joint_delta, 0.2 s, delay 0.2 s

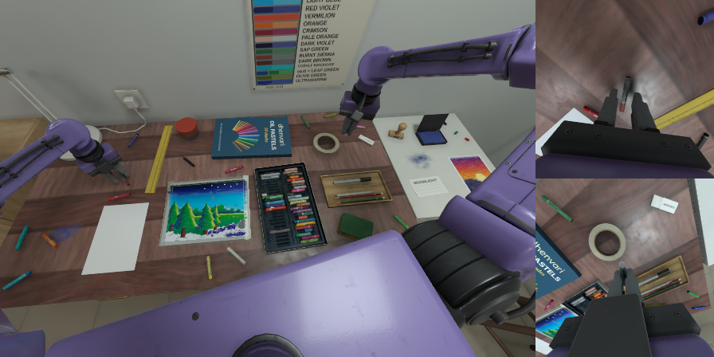R joints 152 47 5 104 -36 -68 66, 475 -397 142, 0 0 -100, -52 -85 0, 9. L joints 89 48 70 67 -58 -85 -111, 598 373 28, 0 0 -100, 45 -89 0, 27. Torso joints 687. Base. Head -17 61. Camera 113 -19 635, 46 -14 -87, -29 -96 0

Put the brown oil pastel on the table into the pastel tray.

R500500500500500500500491 L488498497495490523489480 B500500500 E500500
